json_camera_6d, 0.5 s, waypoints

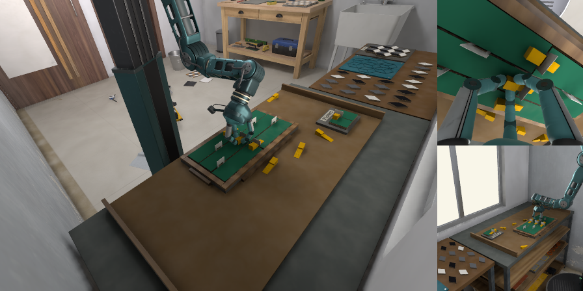R 71 -24 818, 7 74 67, 71 -51 49, 18, tips 0 -17 151, 15 8 153, -16 9 153. Base. Camera 563, -7 -77 -64
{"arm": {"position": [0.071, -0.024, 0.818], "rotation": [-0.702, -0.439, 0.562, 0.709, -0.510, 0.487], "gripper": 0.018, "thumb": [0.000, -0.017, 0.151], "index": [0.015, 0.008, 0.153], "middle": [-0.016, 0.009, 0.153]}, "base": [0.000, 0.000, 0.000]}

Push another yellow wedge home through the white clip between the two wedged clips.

{"arm": {"position": [0.080, -0.029, 0.824], "rotation": [-0.701, -0.438, 0.562, 0.709, -0.511, 0.486], "gripper": 0.003, "thumb": [0.000, -0.011, 0.149], "index": [-0.003, 0.004, 0.144], "middle": [0.002, 0.005, 0.145]}, "base": [0.000, 0.000, 0.000]}
